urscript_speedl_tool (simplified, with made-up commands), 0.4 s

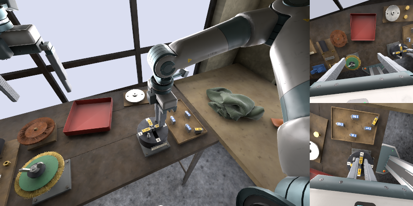R 22 446 337, 0 100 0, 39 0 -92, 20. L -325 265 304, 0 100 0, 96 0 29, 128. Base. Camera 1388, 0 72 70, 100 0 0

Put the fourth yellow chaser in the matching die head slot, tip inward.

right: speedl(in_tool([0.210, 0.041, -0.002, 0.01, 0.00, 0.40]), a=5)
right: rq_move(201)
left: speedl(in_tool([0.000, 0.001, 0.000, 0.00, 0.00, 0.00]), a=5)
left: rq_move(0)
set_base([0.000, 0.000, 0.000])
